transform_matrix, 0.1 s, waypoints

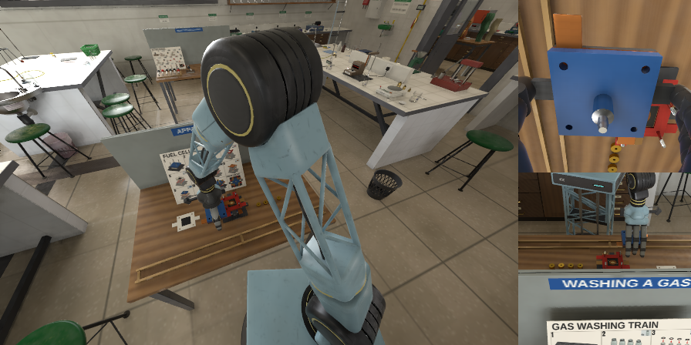R 459 393 920, 1 0 -100, 95 31 1, 136, tips 0 -82 177, 30 95 177, 0 77 178, -30 94 176. Camera 20 201 1643, 69 -2 -73, -3 -100 0
matrix: -0.312 0.950 0.008 0.459 0.950 0.312 0.004 0.393 0.002 0.009 -1.000 0.920; gripper: 0.136; thumb: 0.000 -0.082 0.177; index: 0.030 0.095 0.177; middle: 0.000 0.077 0.178; ring: -0.030 0.094 0.176

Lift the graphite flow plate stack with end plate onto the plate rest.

matrix: -0.299 0.954 0.005 0.400 0.954 0.299 0.002 0.430 0.001 0.005 -1.000 0.906; gripper: 0.122; thumb: 0.000 -0.038 0.179; middle: 0.000 0.009 0.172
